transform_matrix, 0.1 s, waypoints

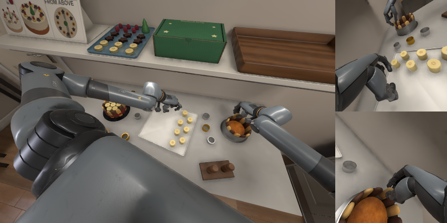R 636 -145 94, 11 5 -99, 83 54 12, 8, tips 17 35 124, 25 60 124, 6 59 125, -13 40 64. L 467 213 84, 0 0 -100, -77 63 0, 19, tips 17 -22 108, 26 -71 109, 6 -44 75, -13 -40 67. Base. Head 30 56. Camera 112 36 659, 48 28 -83, 50 -87 0
right matrix: -0.541 0.834 0.112 0.636 0.841 0.539 0.052 -0.145 -0.017 0.122 -0.992 0.094; gripper: 0.008; thumb: 0.017 0.035 0.124; index: 0.025 0.060 0.124; middle: 0.006 0.059 0.125; ring: -0.013 0.040 0.064
left matrix: -0.634 -0.773 -0.001 0.467 -0.773 0.634 -0.002 0.213 0.002 -0.001 -1.000 0.084; gripper: 0.019; thumb: 0.017 -0.022 0.108; index: 0.026 -0.071 0.109; middle: 0.006 -0.044 0.075; ring: -0.013 -0.040 0.067
base: 0.000 0.000 0.000
head: 0.525 0.976

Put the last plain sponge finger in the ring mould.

right matrix: -0.542 0.837 0.070 0.638 0.840 0.542 0.028 -0.146 -0.014 0.075 -0.997 0.075; gripper: 0.000; thumb: 0.017 0.038 0.122; index: 0.025 0.058 0.124; middle: 0.006 0.057 0.124
left matrix: -0.635 -0.773 0.003 0.467 -0.773 0.635 0.006 0.212 -0.007 0.001 -1.000 0.084; gripper: 0.018; middle: 0.006 -0.044 0.074; ring: -0.013 -0.040 0.066
head: 0.512 0.975
